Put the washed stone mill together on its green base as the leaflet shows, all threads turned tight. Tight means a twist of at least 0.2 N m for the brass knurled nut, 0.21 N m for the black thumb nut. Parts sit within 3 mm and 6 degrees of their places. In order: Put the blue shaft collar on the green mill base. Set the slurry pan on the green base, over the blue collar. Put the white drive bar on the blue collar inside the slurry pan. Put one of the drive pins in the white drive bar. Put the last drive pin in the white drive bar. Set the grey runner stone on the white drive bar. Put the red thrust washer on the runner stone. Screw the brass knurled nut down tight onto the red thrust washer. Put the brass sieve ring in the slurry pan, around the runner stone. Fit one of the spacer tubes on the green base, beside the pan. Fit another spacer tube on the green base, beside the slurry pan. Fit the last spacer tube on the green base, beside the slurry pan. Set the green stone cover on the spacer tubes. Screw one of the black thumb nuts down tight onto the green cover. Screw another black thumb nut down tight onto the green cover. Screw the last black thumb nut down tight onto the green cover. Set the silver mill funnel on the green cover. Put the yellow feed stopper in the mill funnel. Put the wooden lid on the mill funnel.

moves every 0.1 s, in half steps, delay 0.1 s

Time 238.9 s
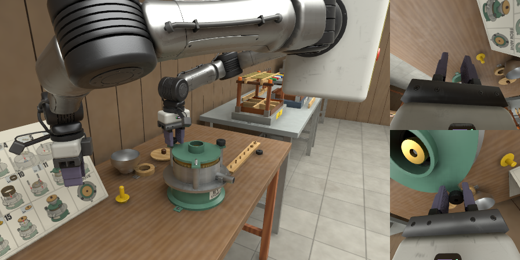C520 R480581452500600501409500460031e531524515 L426579388500600500476500597030e472497330

R487498499498614502500e508526490
R488498500496596503500e507522493
R492498502496572503500e503514495
R494498501498540502500
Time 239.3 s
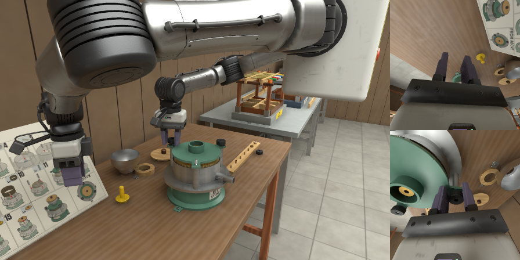C520 R478581452500600500404500529031e532528513 L426579388500600500476500597030e472497330

R498498500500514502500
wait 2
R500500500500500502510
R500500500500500502509
hold
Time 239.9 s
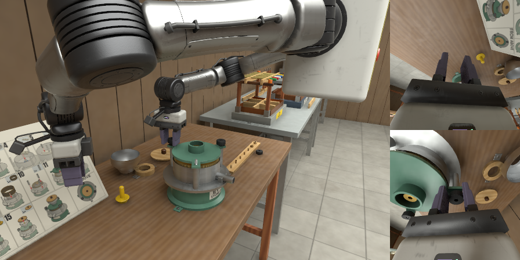C520 R478581452500600500406500535031e533529513 L426579388500600500476500597030e472497330

hold
hold
hold
R500500500500496500500
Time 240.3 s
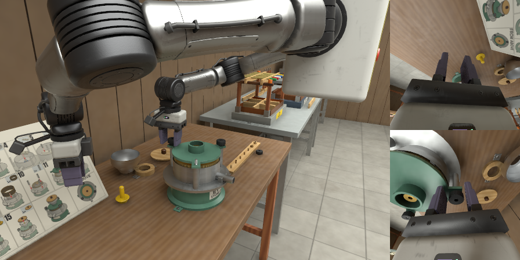C520 R478581452499600500406499535040e533529513 L426579388500600500476500597030e472497330

R503500504502472500500
R505500505502446500500
R507500507502418500500
R506498509502398500500e495474513
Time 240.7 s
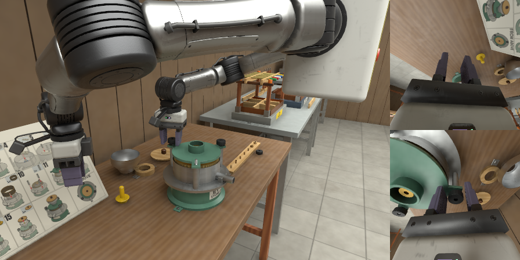C520 R479581453499600500400499508040e532527515 L426579388500600500476500597030e472497330

R504500509500388500500e493470514
R500500510500386498500e492472510
R500500508502386498500e493476506
R497498505502386500500e493476504
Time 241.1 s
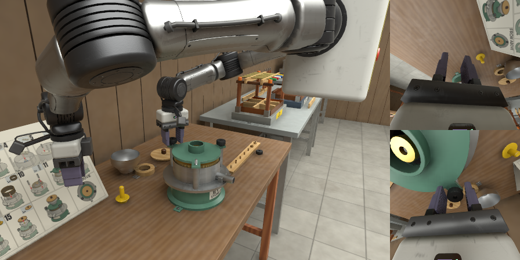C520 R479581455499600500426500432040e531521517 L426579388500600500476500597030e472497330

R496500501502386500500
R498500500500386500500
R500500500500386500500e495478503
R500500502502388500500
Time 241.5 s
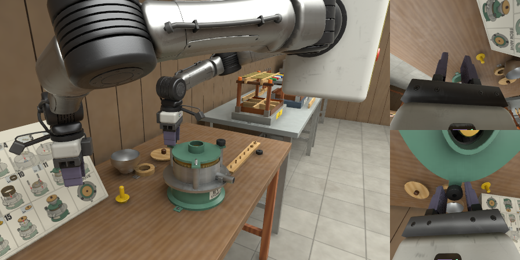C520 R479581455499600500501500400040e529517517 L426579388500600500476500597030e472497330

R500498500502386500500
R500500500502386500500
R500500500500386500500e494482499
R500500500500386498500
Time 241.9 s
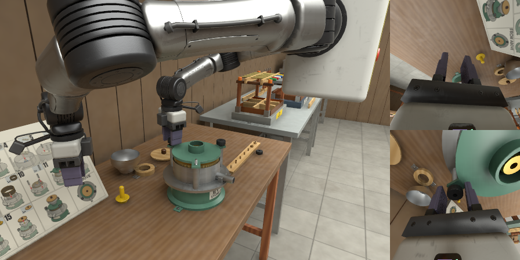C520 R479581455499600500576501434040e528513517 L426579388500600500476500597030e472497330

R500498500500388500500
R500500500500386500500
R500502500502386500500e495486495
R500500498502388502500
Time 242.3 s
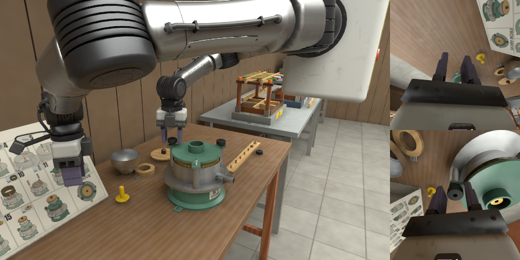C520 R479581455499600499599501513040e528511517 L426579388500600500476500597030e472497330

R500498498500388502500
R500500500502386500500e495484497
R500500502502386500500
R500500500502390500500
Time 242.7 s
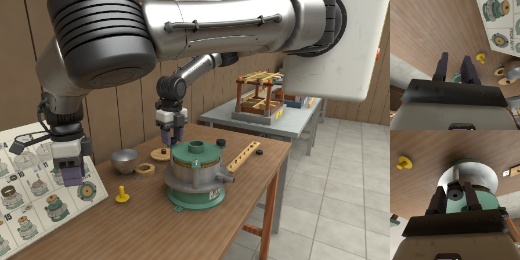C520 R479581455499600500557501582040e527508516 L426579388500600500476500597030e472497330

R500500500500406500500
R500500500500428500461
R500500500500460500500
R500500500500486500500e498490498
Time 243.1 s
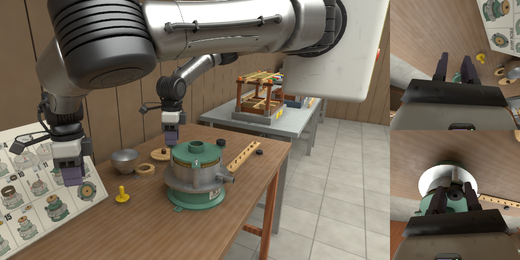C520 R479581455499600500498500600039e526507516 L426579388500600500476500597030e472497330

hold
hold
hold
R500500500500504500500
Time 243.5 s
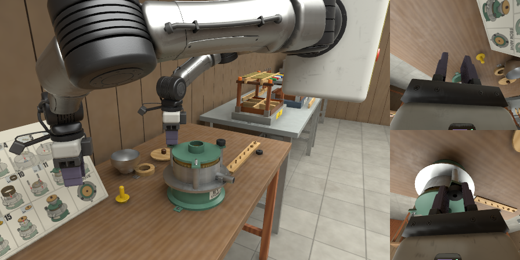C520 R479581455499600500496500600030e526506516 L426579388500600500476500597030e472497330

R500500500500526500500
R500500500500556500500
R500500500498584500500
R500500500498602500500
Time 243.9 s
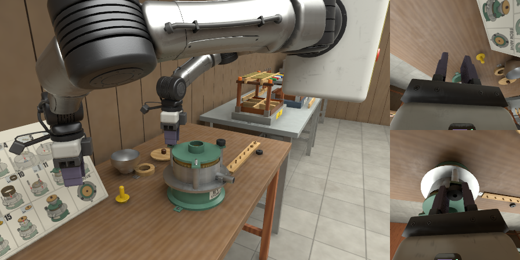C520 R479581455499600500533500595030e527508516 L426579388500600500476500597030e472497330

R500500500498612500500e502508502
R500500500498614500500
R500500500498614500500
R500500500498612500500e502512502
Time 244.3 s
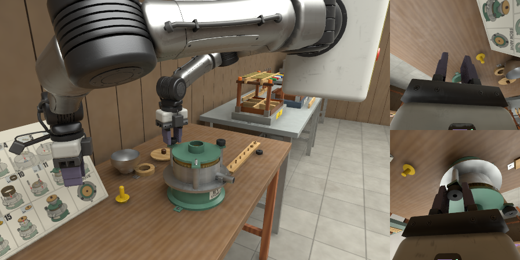C520 R479581455499600500592501540030e527510517 L426579388500600500476500597030e472497330

R500500500498614500500
R500500500498614500500
R500500500500614500500e502508500
R500500500500612500500
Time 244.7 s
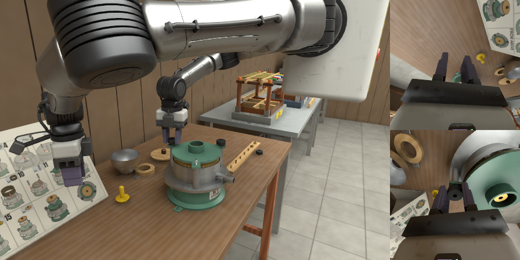C520 R479581455499600500591501458030e528512517 L426579388500600500476500597030e472497330

R498500500500614500500
R498500500500614500500
R498500500500614502500e506518501
R498500500498614502500
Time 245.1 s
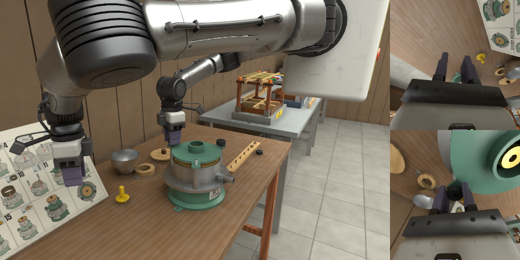C520 R479581455499600501529501404029e529516517 L426579388500600500476500597030e472497330

R498500500498614500500e504514501
R498500500498614500500
R500500500498614500500
R500500500498614500500
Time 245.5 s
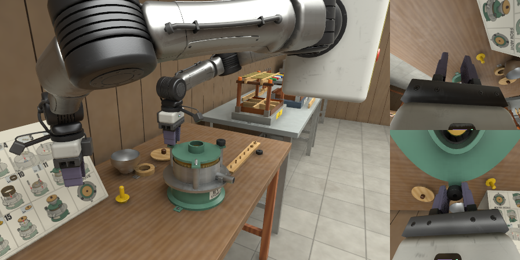C520 R479581455499600501448500414029e530520517 L426579388500600500476500597030e472497330

R500500500498614502500e508520498
R500500500498614502500
R500500500498614502500
R500500500498610502500e508522498
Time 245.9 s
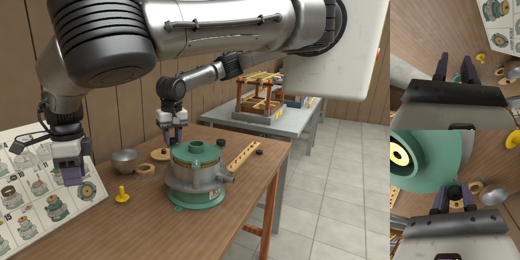C520 R479581455500600501402500482029e532525516 L426579388500600500476500597030e472497330

R498500500498594502500
R498500500498572502500
R498500500498540502500
hold
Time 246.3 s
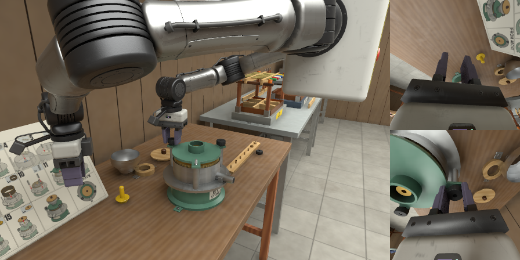C520 R479581455500600500406500534029e534529516 L426579388500600500476500597030e472497330

R498500500500502502500
hold
hold
R498500500500500502510
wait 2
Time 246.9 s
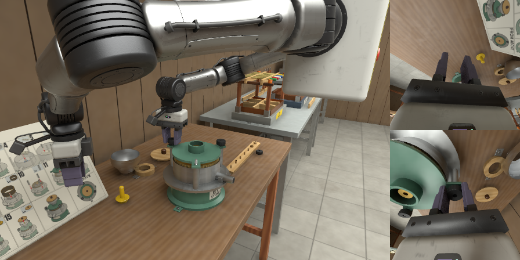C520 R479581455500600500406500535030e534529516 L426579388500600500476500597030e472497330

hold
R502500500500496502500
R502500500500472500500
R500500500500444500500
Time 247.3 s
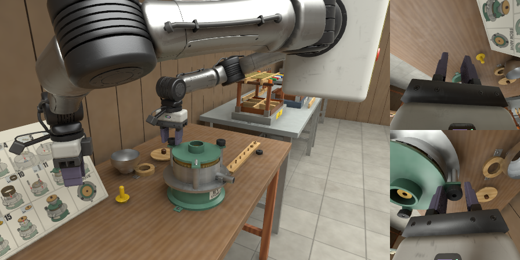C520 R479581455499600501405499532039e534528516 L426579388500600500476500597030e472497330

R500500500502418500500e491476504
R500498500502398500500
R500498500502388498500
R500500498500388498500e490474502
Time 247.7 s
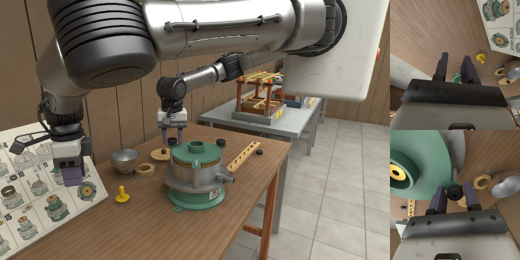C520 R479581455499600501405499468039e532524517 L426579388500600500476500597030e472497330

R500500498500388500500
R500500500500388500500
R500500502502386500500
R500500500502386500500e492476500
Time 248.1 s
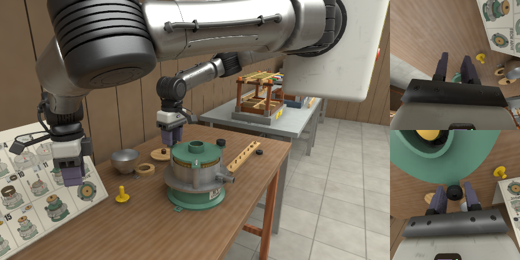C520 R479581455499600500460500409039e530519517 L426579388500600500476500597030e472497330

R500500500502388500500
R498500500502388498500
R500500500502388498500
R500498500500388500500e494480501
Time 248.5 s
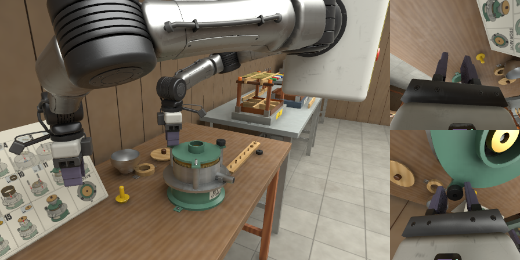C520 R479581455499600501540501409039e529515517 L426579388500600500476500597030e472497330

R500500500500386500500
R500500500502388500500
R500500500502388500500e496482499
R500500500502386500500
